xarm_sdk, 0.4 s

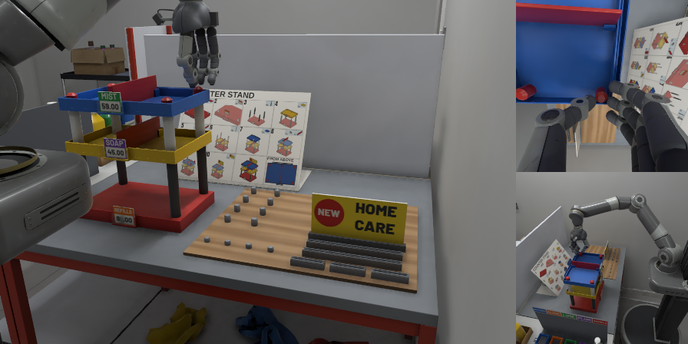R 670 -19 347, 3 0 -100, 100 -1 3, 19, tips 0 -23 176, 30 20 178, 0 19 179, -30 20 179. Base. Camera -369 -525 491, 90 30 -33, 31 -95 -1
arm.set_servo_cartesian([669.9, -18.9, 346.7, 178.1, 0.1, 89.3])
arm.set_gripper_position(105)
arm.move_thumb(0.0, -22.7, 176.0)
arm.move_index(30.3, 20.3, 178.1)
arm.move_middle(0.0, 19.5, 178.6)
arm.move_ring(-30.3, 19.5, 178.6)
base.move(0.0, 0.0, 0.0)

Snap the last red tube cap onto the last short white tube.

arm.set_servo_cartesian([669.9, -19.0, 346.7, 178.1, 0.1, 89.3])
arm.set_gripper_position(12)
arm.move_thumb(0.0, -14.7, 176.0)
arm.move_index(30.3, 12.2, 178.1)
arm.move_middle(0.0, 9.7, 177.7)
arm.move_ring(-30.3, 9.8, 177.6)
base.move(0.2, 0.0, 0.0)
